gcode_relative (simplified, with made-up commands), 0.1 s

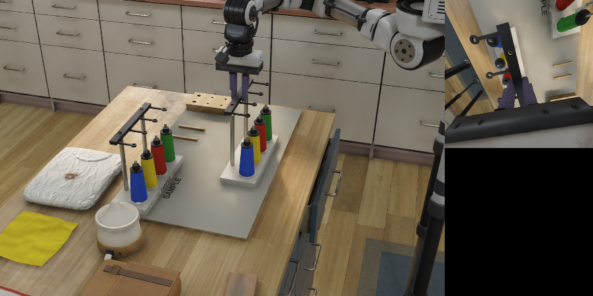R 652 190 203, 0 0 -100, 100 1 0, 17. Base. Camera 234 1516 897, 28 -80 -52, -95 -33 -1

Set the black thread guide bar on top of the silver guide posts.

G91 G1 X-0.1 Y0.0 Z-1.5 A0.0 B0.0 C0.0 S0.3
